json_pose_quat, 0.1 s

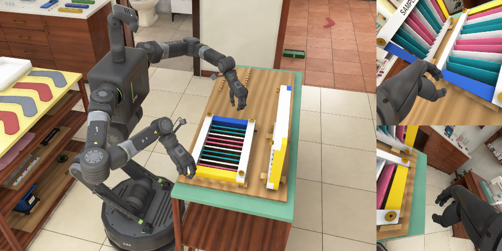R 390 -290 136, 1 0 -100, 90 -43 1, 28, tips 15 25 124, 24 68 125, 6 69 126, -10 40 66, -22 39 60. L 505 238 121, 1 0 -100, -80 60 0, 28, tips 15 -26 124, 24 -68 125, 7 -69 125, -10 -40 66, -21 -39 60. Base. Camera 703 -1222 1171, -24 74 -63, 96 28 -3
{"right": {"position": [0.390, -0.290, 0.136], "rotation": [0.003, 0.847, 0.532, 0.003], "gripper": 0.028, "thumb": [0.015, 0.025, 0.124], "index": [0.024, 0.068, 0.125], "middle": [0.006, 0.069, 0.126], "ring": [-0.010, 0.040, 0.066], "little": [-0.022, 0.039, 0.060]}, "left": {"position": [0.505, 0.238, 0.121], "rotation": [0.003, -0.449, 0.894, 0.000], "gripper": 0.028, "thumb": [0.015, -0.026, 0.124], "index": [0.024, -0.068, 0.125], "middle": [0.007, -0.069, 0.125], "ring": [-0.010, -0.040, 0.066], "little": [-0.021, -0.039, 0.060]}, "base": [0.000, 0.000, 0.000]}

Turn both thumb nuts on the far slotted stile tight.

{"right": {"position": [0.367, -0.300, 0.140], "rotation": [-0.002, 0.830, 0.558, 0.003], "ring": [-0.010, 0.040, 0.065], "little": [-0.021, 0.039, 0.060]}, "left": {"position": [0.480, 0.248, 0.125], "rotation": [-0.001, -0.525, 0.851, -0.001], "thumb": [0.015, -0.026, 0.125], "ring": [-0.010, -0.040, 0.065], "little": [-0.021, -0.039, 0.059]}, "base": [0.000, 0.000, -0.001]}
